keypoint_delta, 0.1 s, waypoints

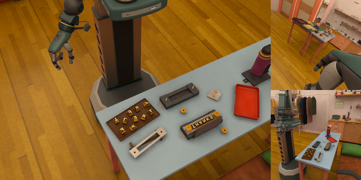R -296 844 759, 11 97 -23, -77 -6 -64, 25, tips 15 18 124, 15 73 125, 6 44 74. Camera 1894, -1 80 59, 100 1 0

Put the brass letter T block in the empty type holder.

R545565505505491471524493489t500509498i501488498m500500499
